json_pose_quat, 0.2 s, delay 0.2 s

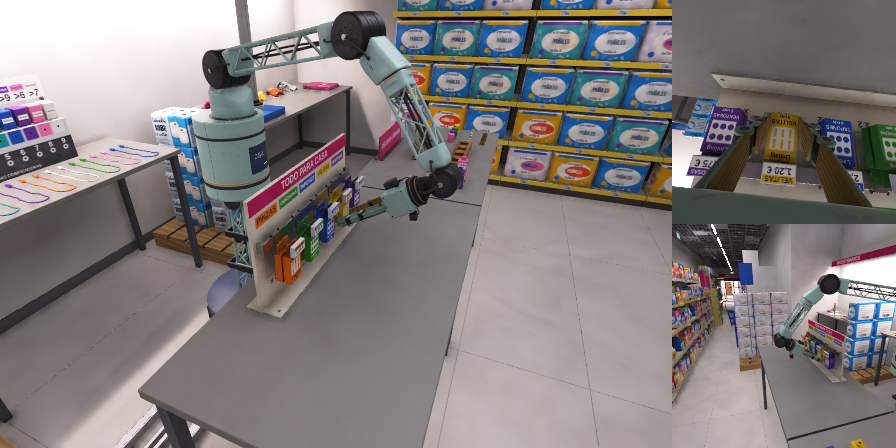R 653 -257 969, -85 0 -52, -1 -100 2, 54. Base. Camera 1068 -1280 1574, -36 79 -50, 91 41 -1
{"arm": {"position": [0.653, -0.257, 0.969], "rotation": [0.006, 0.872, -0.011, -0.490], "gripper": 0.054}, "base": [0.000, 0.000, 0.000]}

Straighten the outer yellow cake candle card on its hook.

{"arm": {"position": [0.648, -0.255, 0.969], "rotation": [-0.001, 0.875, -0.003, -0.485], "gripper": 0.053}}
